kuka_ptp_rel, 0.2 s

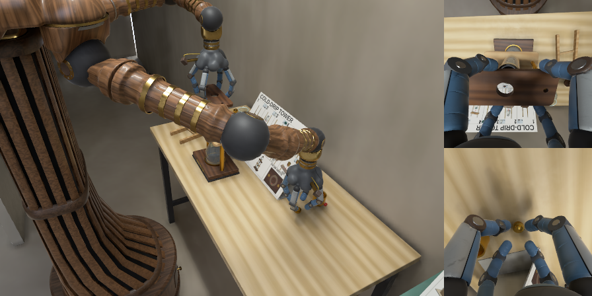R joints 54 80 -116 81 83 -63 -89, 707 -413 773, 0 0 -100, -51 86 1, 45, tips 0 -32 178, 31 0 178, 0 33 178, -31 0 178. L joints 29 94 -91 121 93 -86 47, 525 7 1072, -1 0 -100, -72 70 0, 109, tips 0 66 179, 64 2 178, -3 -63 178, -64 -2 178. Torso joints 371. Base. Camera 91 -1104 1642, 32 75 -58, 92 -39 0

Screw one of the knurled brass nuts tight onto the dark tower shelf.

R: GRIP(42.1)
R: SET_index({index_x -1.3, index_y 0.0, index_z -0.8})
R: SET_middle({middle_x 0.0, middle_y -0.9, middle_z 0.9})
R: SET_ring({ring_x 1.0, ring_y 0.0, ring_z -0.2})
L: PTP_REL {A1 0.04, A2 -0.11, A3 -0.12, A4 -0.02, A5 -0.17, A6 0.05, A7 -0.06}
L: GRIP(94.0)
